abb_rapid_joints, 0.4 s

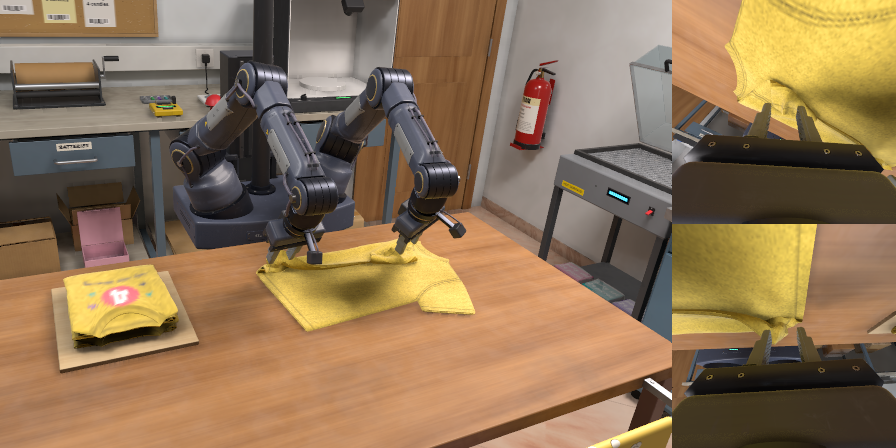R joints -30 59 -38 67 11 98 -4, 468 -132 64, -56 -5 -83, 9 -100 0, 36. L joints -19 57 -19 58 -7 98 30, 512 155 67, -48 12 -87, 28 -92 -28, 36. Torso joints 502. Base. Camera 1524 -568 672, -80 43 -42, 44 90 7
T_ROB_R: MoveAbsJ [-29.9,58.6,-37.8,67.3,10.8,97.8,-3.5], vmax, fine, tool0;
T_ROB_R: g_MoveTo 36.1;
T_ROB_L: MoveAbsJ [-18.7,57.3,-18.5,58.2,-6.7,98.3,30.5], vmax, fine, tool0;
T_ROB_L: g_MoveTo 36.1;
Set_torso [502.1];
Set_base [0.0,0.0,0.0];

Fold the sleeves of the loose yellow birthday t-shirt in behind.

T_ROB_R: MoveAbsJ [-34.4,51.5,-39.5,73.8,9.6,85.7,-2.8], vmax, fine, tool0;
T_ROB_L: MoveAbsJ [-19.1,50.4,-16.8,63.3,-8.4,88.8,23.9], vmax, fine, tool0;
